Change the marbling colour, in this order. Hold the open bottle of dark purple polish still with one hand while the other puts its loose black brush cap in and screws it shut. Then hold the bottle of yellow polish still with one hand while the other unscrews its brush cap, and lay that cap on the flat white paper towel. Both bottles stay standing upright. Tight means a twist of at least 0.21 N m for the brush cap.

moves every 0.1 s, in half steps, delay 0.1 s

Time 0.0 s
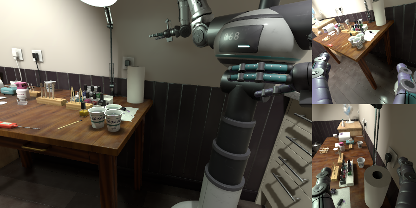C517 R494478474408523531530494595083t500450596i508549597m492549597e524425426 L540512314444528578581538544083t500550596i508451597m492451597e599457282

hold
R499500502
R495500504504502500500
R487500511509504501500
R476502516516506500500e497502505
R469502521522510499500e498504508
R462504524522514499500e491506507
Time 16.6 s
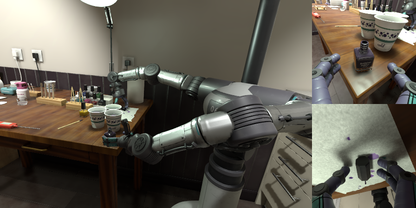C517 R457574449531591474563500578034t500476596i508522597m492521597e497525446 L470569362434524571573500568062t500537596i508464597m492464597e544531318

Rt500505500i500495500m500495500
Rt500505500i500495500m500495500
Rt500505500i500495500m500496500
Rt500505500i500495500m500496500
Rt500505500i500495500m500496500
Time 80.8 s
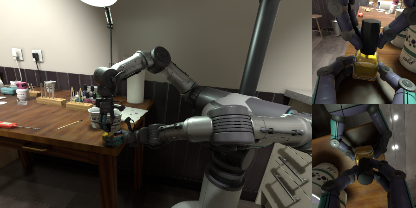C517 R461564368499600500466500406008t500490595i508512597m492509597e500507406 L464573367405524521521500598025t500520595i508484596m492484596e542537326

Rt500529476i500472482m500475484
Rt500515493i500487495m500489495
Rt500499500i500500501m500501500
Ri500501500
Rm500501500
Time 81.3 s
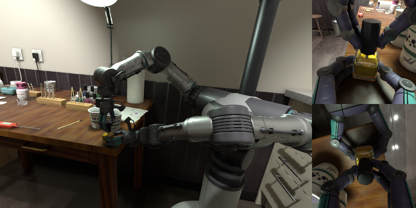C517 R461564368500600500466500406013t500487596i508513598m492511597e500507406 L464573367405524521521500598025t500520595i508484596m492484596e542537326

Rt500501499i500500499m500500499
Rt500499499i500502499m500501499
Rt500496499i500504499m500506499
Rt500495500m500507500
Ri500502500m500506500
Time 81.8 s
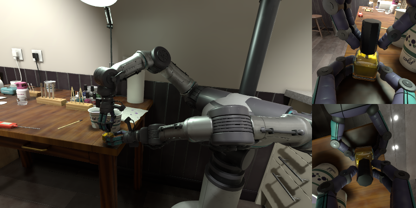C517 R462564368500600500466500406018t500485595i508515597m492514596e500507405 L464573367405524521522500598025t500520595i508484596m492484596e542537326

R500500500500498500500t500499500m500502500
R500500500500468500500
R498502499500434500500m500499500
R498502499501444498500t500500501
R500500500501476498500
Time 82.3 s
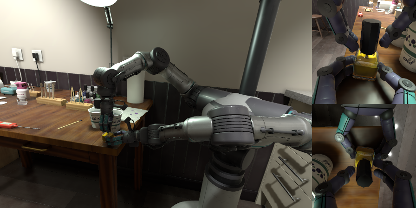C517 R462564368500600500498500400023t500483595i508517597m492517596e499508407 L464573367405524521522500598025t500520595i508484596m492484596e542537326

hold
hold
R501502498t500502500i500499500
R503504499t500505500i500496500m500496500
Rt500506500i500495500
